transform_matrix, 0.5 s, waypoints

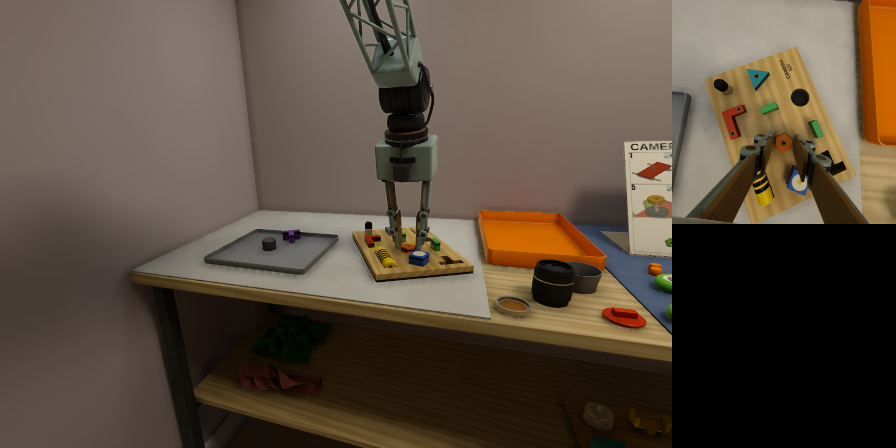R 1111 -144 53, 21 -1 -98, -9 -100 0, 37. Base. Camera 323 -232 327, 91 31 -29, 32 -95 -4
matrix: 0.974 -0.087 0.207 1.111 -0.086 -0.996 -0.015 -0.144 0.208 -0.003 -0.978 0.053; gripper: 0.037
base: 0.000 0.000 0.000

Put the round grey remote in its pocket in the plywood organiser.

matrix: 0.977 -0.078 0.201 1.108 -0.076 -0.997 -0.017 -0.072 0.202 0.001 -0.979 0.093; gripper: 0.054
